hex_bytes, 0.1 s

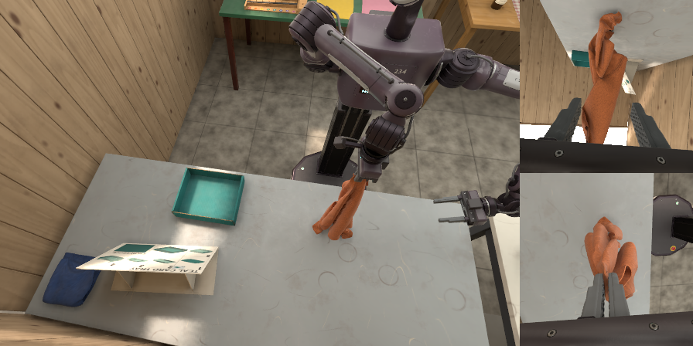R 265 737 381, 0 100 0, 16 0 99, 5. L 611 969 361, -94 34 4, -4 0 -100, 60. Base. Camera 1231, -2 88 47, 100 3 0

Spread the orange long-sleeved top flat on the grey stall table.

800800800800800800FFF800800800800800800748800800800
